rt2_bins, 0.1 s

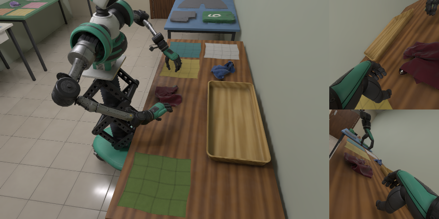R 382 -264 851, 28 46 -85, 45 72 53, 49, tips 15 15 124, 21 79 126, 4 79 126, -13 80 122, -27 82 109. L 380 145 891, 8 -3 -100, -90 42 -9, 41, tips 15 -19 124, 21 -75 125, 4 -75 125, -12 -75 121, -28 -78 109. Base. Camera 566 -1150 1680, -14 74 -66, 99 16 -3

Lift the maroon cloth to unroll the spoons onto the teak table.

0 128 128 128 128 128 128 125 128 128 128 128 128 128 128 128 128 128 128 128 128 128 128 125 125 126 128 128 126 137 128 128 128 128 128 128 128 128 128 128 128 128 128 128 128 128 128 128
